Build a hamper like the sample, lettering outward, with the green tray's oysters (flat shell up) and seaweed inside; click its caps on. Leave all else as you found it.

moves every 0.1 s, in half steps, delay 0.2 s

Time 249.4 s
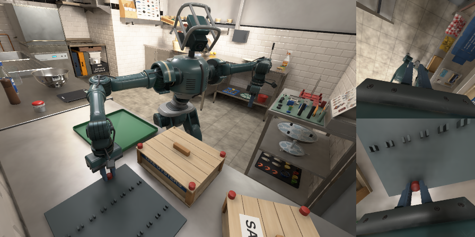C531 R441634356500600500433500426021e416571427 L613601466500600499450499413014e648553533

R517418519
R528422531
R543434547
R555446561
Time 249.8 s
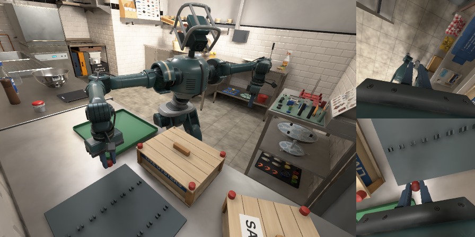C531 R444617360500600500433500426021e414569429 L613601466500600499450499413014e648553533

R566466573
R571482578e490498513
R575494580e495504505
R575496580
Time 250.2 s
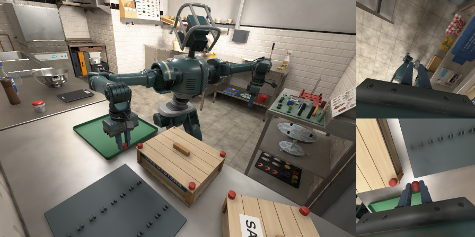C531 R458609374500600499433499426021e412567433 L613601466500600499450499413014e648553533

R577498581
R577500581
R577500581
R575498580
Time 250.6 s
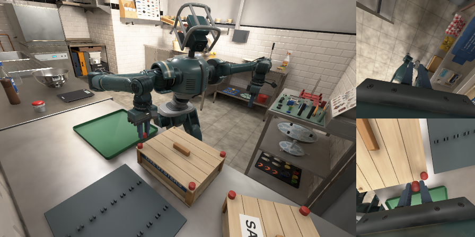C531 R474608390499600499433499426021e413568432 L613601466500600499450499413014e648553533

R575498580
R575498580502500498500
R571498576
R564498569e555514444
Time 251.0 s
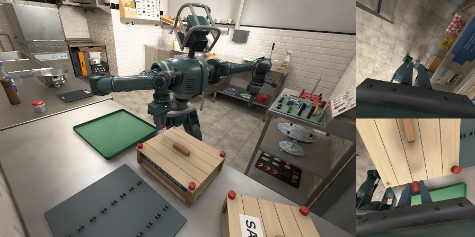C531 R490608407500600499433499426021e419571423 L613601466500600499450499413014e648553533

R549498552e551506455
R531498535
R516500517
R505500505
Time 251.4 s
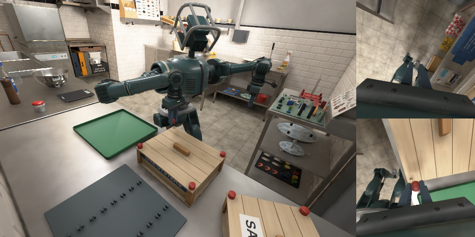C531 R501607418500600500433500426021e429573413 L613601466500600499450499413014e648553533

hold
hold
hold
R502520500
R504538501
